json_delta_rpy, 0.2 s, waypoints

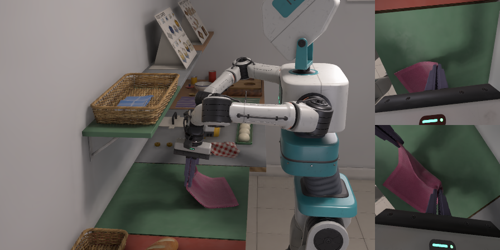R 474 -135 106, 14 18 -97, 71 -70 -3, 5. L 472 67 105, 15 -5 -99, 99 1 15, 3. Base. Camera 223 1676 892, 14 -93 -33, -99 -14 -2

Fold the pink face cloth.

{"right": {"position": {"x": 13.2, "y": 0.4, "z": -0.3}, "rotation": {"roll": -0.1, "pitch": -1.2, "yaw": -0.3}}, "left": {"position": {"x": 13.2, "y": 1.1, "z": -0.1}, "rotation": {"roll": 0.1, "pitch": -1.5, "yaw": 0.1}, "grip": 0.00}, "base": {"forward": -0.1, "left": 0.0, "turn_left": 0.0}}
